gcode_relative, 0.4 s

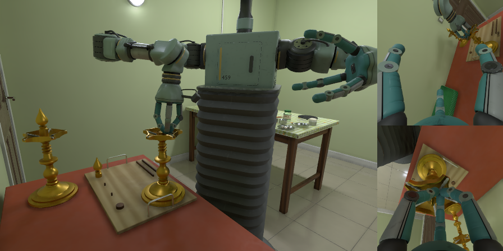R 386 -156 266, 10 -5 -99, 86 -50 12, 1, tips 0 -10 145, 7 4 145, -6 4 145. L 411 225 452, 25 -96 -10, -88 -18 -43, 142, tips 0 82 147, 71 -41 147, -71 -41 147. Base. Camera 974 185 459, -88 -40 -25, -41 91 1

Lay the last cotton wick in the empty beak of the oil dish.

T1 G91 G1 X0.7 Y0.3 Z-1.4 A0.0 B0.0 C0.0 S0.0
